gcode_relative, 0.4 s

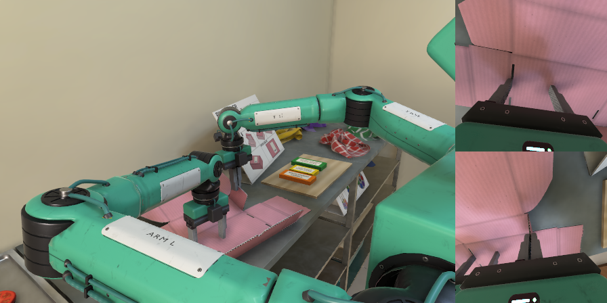R 681 -113 81, -8 -1 -100, 0 -100 1, 3. L 593 65 15, 0 0 -100, 1 -100 0, 79. Base. Camera 19 463 501, 73 -60 -33, -65 -76 -4

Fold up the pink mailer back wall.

T1 G91 G1 X-43.1 Y-0.2 Z-1.7 A0.0 B-14.0 C0.3 S0.1
T2 G91 G1 X-0.1 Y-0.4 Z0.1 A0.0 B0.0 C0.0 S80.0
